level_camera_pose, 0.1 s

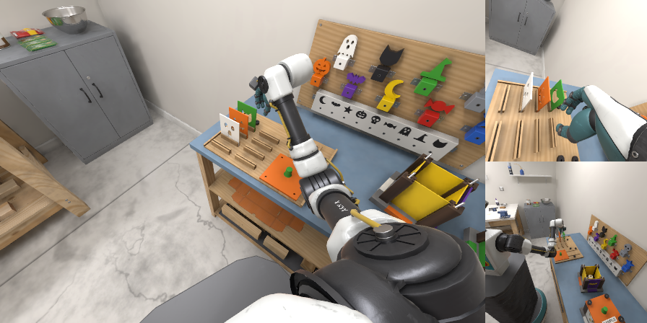R 82 431 601, -2 100 6, -36 -7 93, 27, tips 16 26 125, 24 68 125, 6 67 125, -10 40 66, -21 39 60. Base. Head -29 49. Camera 642, 1 77 63, 100 -2 0
R520608400498600506464493593027t500500500i500500500m500500500r500500500l500500500 B500500500 E500500

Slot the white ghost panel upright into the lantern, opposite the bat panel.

R515609402500600507481493598027m500501500r500500499l500500499 E500499
